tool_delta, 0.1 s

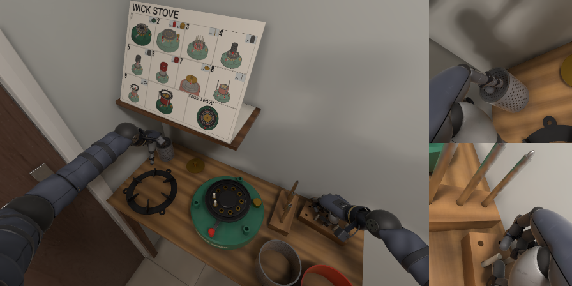R 370 705 322, -4 100 9, -36 -10 93, 6, tips 18 32 106, 18 62 108, 7 43 73, -10 41 65, -21 39 59. L -237 638 565, 0 100 0, -22 0 -98, 94, tips 15 8 124, 24 -102 126, 6 -102 126, -10 -40 66, -22 -39 60. Base. Camera 770, 0 72 69, 100 0 0

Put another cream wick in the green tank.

R500498507500500500499t500500501i499500500m500500501r500500501l500500501 L500500500500500500499t500500500i500500500m500499500r499500500l500500500 B500500500
